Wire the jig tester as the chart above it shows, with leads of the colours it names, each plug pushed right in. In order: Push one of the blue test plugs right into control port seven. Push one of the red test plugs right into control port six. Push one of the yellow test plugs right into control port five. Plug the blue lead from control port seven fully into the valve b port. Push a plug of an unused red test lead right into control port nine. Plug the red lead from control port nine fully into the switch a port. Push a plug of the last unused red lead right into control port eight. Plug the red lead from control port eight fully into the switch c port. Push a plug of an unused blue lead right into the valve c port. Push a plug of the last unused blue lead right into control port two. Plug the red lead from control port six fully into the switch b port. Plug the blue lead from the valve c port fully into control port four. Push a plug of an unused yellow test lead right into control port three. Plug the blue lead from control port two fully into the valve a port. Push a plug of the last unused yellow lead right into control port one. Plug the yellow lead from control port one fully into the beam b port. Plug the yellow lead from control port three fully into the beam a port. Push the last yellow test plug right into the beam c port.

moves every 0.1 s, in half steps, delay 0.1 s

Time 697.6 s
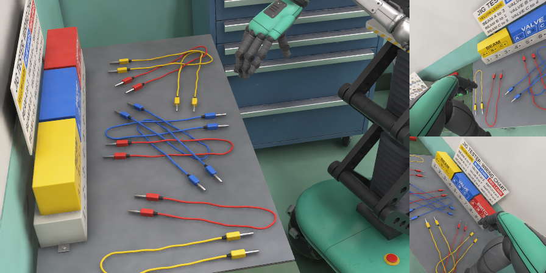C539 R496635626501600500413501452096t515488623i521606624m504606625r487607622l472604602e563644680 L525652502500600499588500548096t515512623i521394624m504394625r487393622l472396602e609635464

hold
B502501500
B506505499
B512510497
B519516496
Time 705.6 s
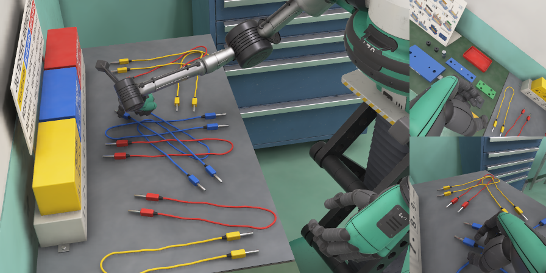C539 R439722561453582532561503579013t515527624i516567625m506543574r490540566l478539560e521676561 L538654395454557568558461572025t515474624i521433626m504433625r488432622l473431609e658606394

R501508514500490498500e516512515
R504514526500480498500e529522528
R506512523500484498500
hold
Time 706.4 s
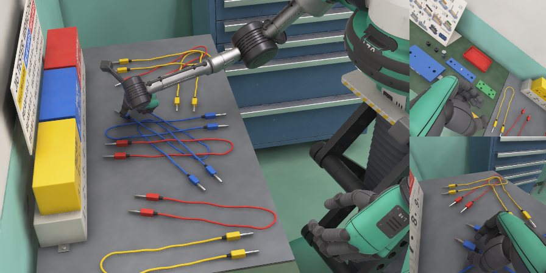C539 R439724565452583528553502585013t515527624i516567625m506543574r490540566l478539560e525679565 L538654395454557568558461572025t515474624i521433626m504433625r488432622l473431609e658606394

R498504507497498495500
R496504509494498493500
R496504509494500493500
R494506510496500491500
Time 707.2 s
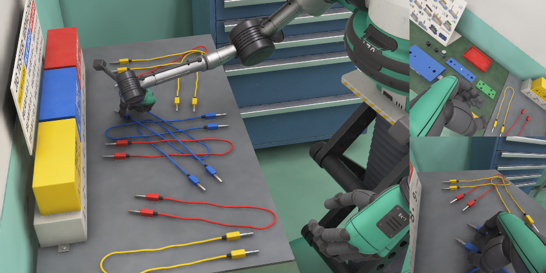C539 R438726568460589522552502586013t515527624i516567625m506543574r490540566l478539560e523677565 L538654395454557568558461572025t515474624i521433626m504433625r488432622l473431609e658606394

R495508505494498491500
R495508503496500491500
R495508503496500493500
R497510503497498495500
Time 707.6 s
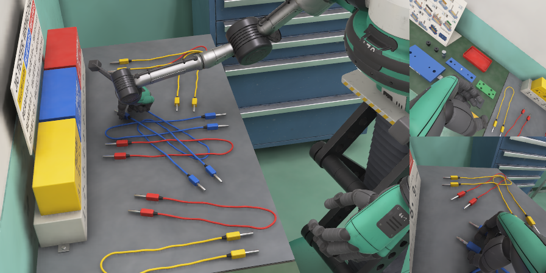C539 R437728568465592518551502586013t515527624i516567625m506543574r490540566l478539560e521676564 L538654395454557568558461572025t515474624i521433626m504433625r488432622l473431609e658606394

R499508502
R500500500500500500500
hold
Ri499501500
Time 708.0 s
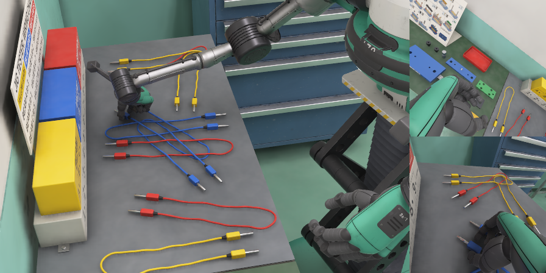C539 R437729569466593517551502586013t515527624i516566625m506543574r490540566l478539560e520675564 L538654395454557568558461572025t515474624i521433626m504433625r488432622l473431609e658606394

hold
R500500502
hold
R500500502500500498500
R500498500
Rt500501500
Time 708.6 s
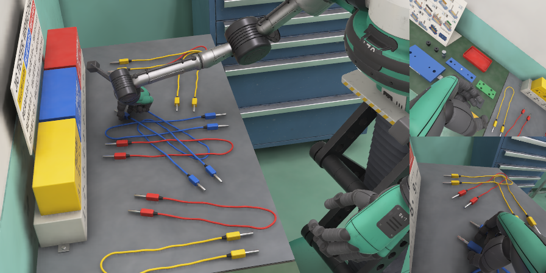C539 R437729569467593517551502586013t515527624i515566625m506544574r490540566l478539560e520675564 L538654395454557568558461572025t515474624i521433626m504433625r488432622l473431609e658606394

R500498500t500505500i500496500
hold
Rt500504500i500495500
Rt500504500i501495500
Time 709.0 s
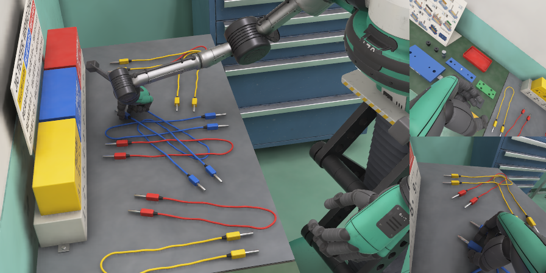C539 R437729569467593517551502586008t515531624i515564625m506544574r490540566l478539560e520675564 L538654395454557568558461572025t515474624i521433626m504433625r488432622l473431609e658606394

Rt500504500i501495500
Rt500504500i501495500
Rt500503499i500496499l500500499
Rt501510497i501490497m500500498r500500498l500500498
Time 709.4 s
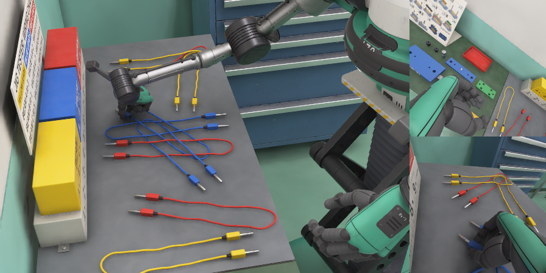C539 R437729569467593517551502586004t515533625i516561626m506544574r490540566l478539560e520675564 L538654395454557568558461572025t515474624i521433626m504433625r488432622l473431609e658606394

Rt501516494i502485494m500500497r500500497l501500497
Rt502517494i503484494
Rt502517494i503483494m500500497r500500497l501501497
Rm500500497r500500497
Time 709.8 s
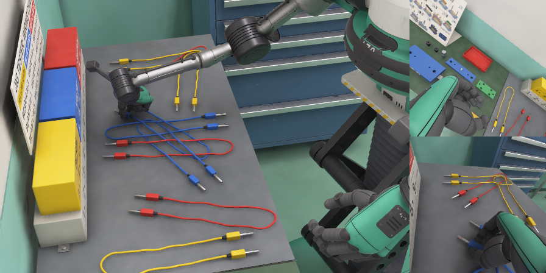C539 R437729569467593517551502586001t515535624i516559625m506544572r491540564l479539557e520675564 L538654395454557568558461572025t515474624i521433626m504433625r488432622l473431609e658606394

Rm500500497l500500498
Rm500500497r500500497l500500498
hold
Rt503517494m500500497r499500497l500501498
R504486501
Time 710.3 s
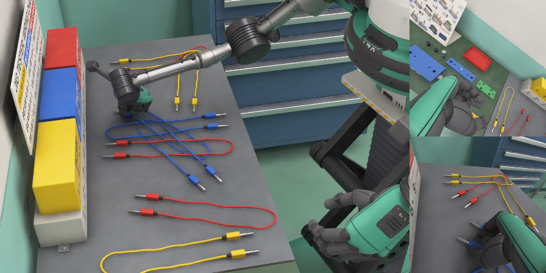C539 R437729569467593517551502586001t515535624i516559626m506544567r491540560l479540554e520675564 L538654395454557568558461572025t515474624i521433626m504433625r488432622l473431609e658606394

R509466504500498500500m500500497r500501498l500501498
R509452510500484500500
R502448518500464500500
R491458529500448500500m500501498r499501499l500501499
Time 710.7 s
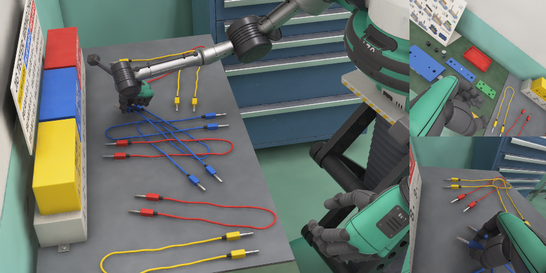C539 R438723569466593516547502588001t515535624i516559626m506544564r490541557l478541552e522676568 L538654395454557568558461572025t515474624i521433626m504433625r488432622l473431609e658606394

R476474537502440500500
R464492540502438500500
R458502537500440500500t504517494r500502499e518478566
R457508527500448500500
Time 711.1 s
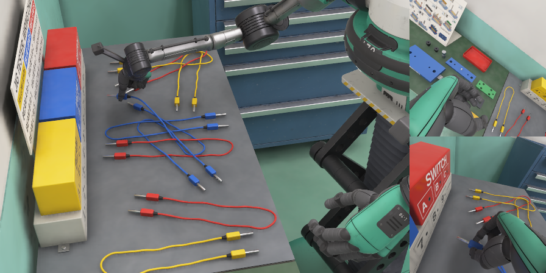C539 R433718576463593501504501600002t515535624i516559626m506545563r490542556l478542551e529674586 L538654395454557568558461572025t515474624i521433626m504433625r488432622l473431609e658606394

R456514513500462502500
R466516502500478502500
R482510500
hold
